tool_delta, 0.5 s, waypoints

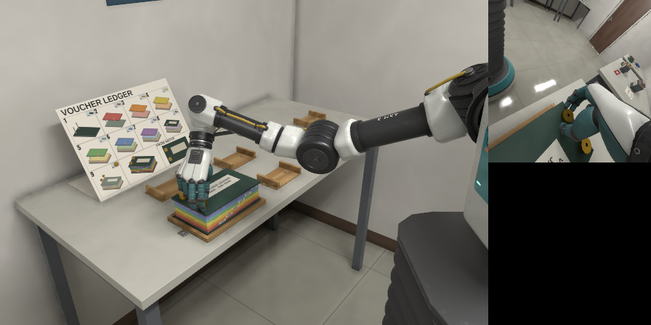R -119 559 882, 0 100 -1, -23 -1 -97, 31, tips 15 24 125, 24 69 125, 6 70 126, -10 40 66, -21 39 60. Base. Camera 651, -1 45 89, 100 2 0

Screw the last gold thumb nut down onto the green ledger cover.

R500500500500500485501t500500500m500500500r500500500l500500500 B500500500
